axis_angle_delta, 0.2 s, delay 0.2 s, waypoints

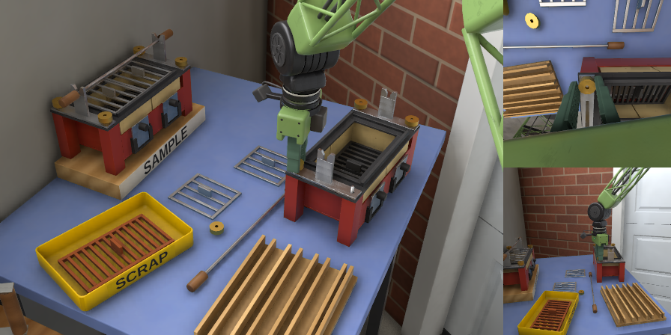R 868 18 125, 0 0 -100, 75 -66 0, 26. Base. Camera 66 416 797, 74 -29 -60, -35 -93 1

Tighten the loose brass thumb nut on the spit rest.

position: 0.0 -0.1 0.1; rotation: 0.00 0.00 -1.00 33.6; gripper: 0.0
base: 0.0 0.0 0.0
